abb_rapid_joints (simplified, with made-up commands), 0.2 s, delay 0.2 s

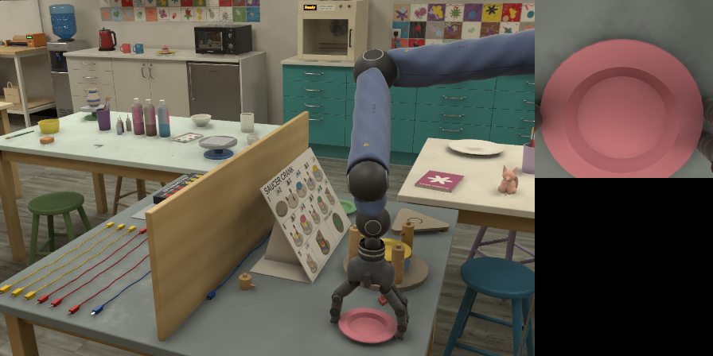R joints 84 -6 -116 98 -65 -9 10, 535 231 20, -1 0 -100, -100 -5 1, 133, tips 0 -80 177, 15 75 178, -15 75 178. Torso joints 785. Base. Camera 312 1338 786, 37 -86 -34, -92 -39 -2
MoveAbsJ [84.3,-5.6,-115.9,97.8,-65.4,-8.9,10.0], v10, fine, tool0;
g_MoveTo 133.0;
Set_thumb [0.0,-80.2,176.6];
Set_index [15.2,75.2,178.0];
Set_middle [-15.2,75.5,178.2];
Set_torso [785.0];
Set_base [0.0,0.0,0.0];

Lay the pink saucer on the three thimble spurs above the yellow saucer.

MoveAbsJ [87.5,-4.1,-114.2,101.6,-66.7,-7.2,11.0], v200, fine, tool0;
g_MoveTo 118.0;
Set_thumb [0.0,-69.3,178.5];
Set_index [15.2,65.8,179.3];
Set_middle [-15.2,66.1,179.6];
Set_torso [786.4];
Set_base [0.1,0.0,0.0];
